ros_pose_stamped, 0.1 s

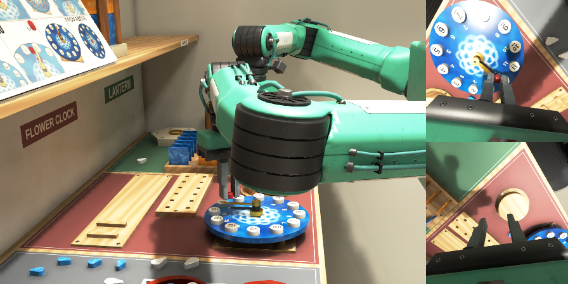R 490 -149 137, 0 0 -100, -87 50 0, 40. L 510 118 87, 1 0 -100, 83 55 1, 13. Base. Camera 381 1021 435, 17 -95 -26, -99 -16 -3
right_pose: {position: {x: 0.4897, y: -0.1490, z: 0.1367}, orientation: {x: 0.501, y: -0.865, z: 0.000, w: 0.000}}
right_gripper: {position: 0.0396}
left_pose: {position: {x: 0.5098, y: 0.1176, z: 0.0874}, orientation: {x: 0.472, y: 0.882, z: 0.003, w: 0.003}}
left_gripper: {position: 0.0128}
base: {forward: 0.0000, left: 0.0000, turn_left: 0.000}

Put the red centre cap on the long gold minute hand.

right_pose: {position: {x: 0.4897, y: -0.1491, z: 0.1367}, orientation: {x: 0.501, y: -0.865, z: 0.000, w: 0.000}}
left_pose: {position: {x: 0.4752, y: 0.1134, z: 0.0922}, orientation: {x: 0.409, y: 0.913, z: 0.001, w: -0.003}}
left_gripper: {position: 0.0001}
base: {forward: 0.0001, left: 0.0000, turn_left: 0.000}
